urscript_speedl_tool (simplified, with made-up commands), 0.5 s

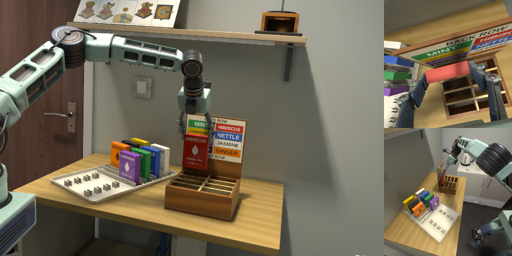R 39 274 1163, 13 89 44, 96 0 -28, 86. Base. Camera 503, 2 21 98, 100 -8 0

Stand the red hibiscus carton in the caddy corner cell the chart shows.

speedl(in_tool([-0.012, 0.183, 0.034, -0.01, 0.00, -0.01]), a=5)
rq_move(102)
set_base([0.000, 0.000, 0.000])
